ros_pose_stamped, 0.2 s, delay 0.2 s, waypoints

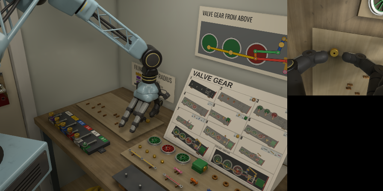R 729 -205 33, 0 0 -100, -88 47 0, 28, tips 0 -26 157, 30 124 157, 0 25 160, -30 125 157. Base. Camera -212 -430 612, 87 23 -44, 26 -97 1
pose: {position: {x: 0.7286, y: -0.2046, z: 0.0333}, orientation: {x: -0.517, y: 0.856, z: 0.002, w: 0.001}}
gripper: {position: 0.0277}
thumb: {thumb_x: 0.0000, thumb_y: -0.0265, thumb_z: 0.1575}
index: {index_x: 0.0303, index_y: 0.1244, index_z: 0.1569}
middle: {middle_x: 0.0000, middle_y: 0.0245, middle_z: 0.1604}
ring: {ring_x: -0.0303, ring_y: 0.1248, ring_z: 0.1569}
base: {forward: 0.0000, left: 0.0000, turn_left: 0.000}

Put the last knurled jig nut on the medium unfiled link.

pose: {position: {x: 0.7316, y: -0.2029, z: 0.0211}, orientation: {x: -0.516, y: 0.856, z: 0.001, w: 0.001}}
gripper: {position: 0.0271}
thumb: {thumb_x: 0.0000, thumb_y: -0.0264, thumb_z: 0.1575}
index: {index_x: 0.0303, index_y: 0.1238, index_z: 0.1576}
middle: {middle_x: 0.0000, middle_y: 0.0245, middle_z: 0.1605}
ring: {ring_x: -0.0303, ring_y: 0.1250, ring_z: 0.1568}
base: {forward: 0.0002, left: 0.0000, turn_left: 0.000}
